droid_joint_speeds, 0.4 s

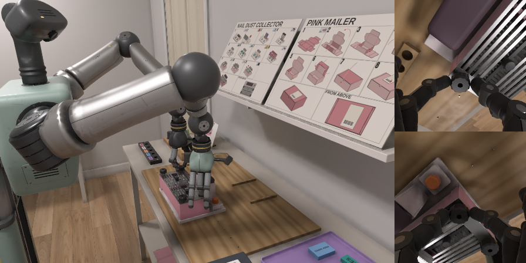R joints 115 27 -118 112 -66 14 -63, 484 -121 108, 0 1 -100, -56 -83 -1, 24, tips 0 -23 145, 23 79 145, 0 19 147, -23 87 141. L joints 122 19 -128 111 -55 19 -148, 485 95 109, 0 0 -100, -83 -55 0, 24, tips 0 22 145, 23 -79 145, 0 -20 147, -23 -83 143. Torso joints 663. Base. Camera 145 -936 614, 35 88 -32, 92 -38 -4

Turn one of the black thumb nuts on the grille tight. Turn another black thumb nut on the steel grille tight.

[0.15, -0.08, -0.22, 0.02, 0.22, 0.07, -1.94, 0.73, 0.000, -0.014, 0.001, 0.000, 0.037, -0.023, 0.000, 0.011, 0.000, 0.000, 0.027, -0.021, -0.17, 0.09, 0.23, -0.02, -0.25, -0.10, 1.97, 0.75, 0.000, 0.009, 0.000, 0.000, -0.013, -0.008, 0.000, -0.010, -0.001, 0.000, -0.013, -0.008, 0.003, 0.000, 0.000, 0.000]
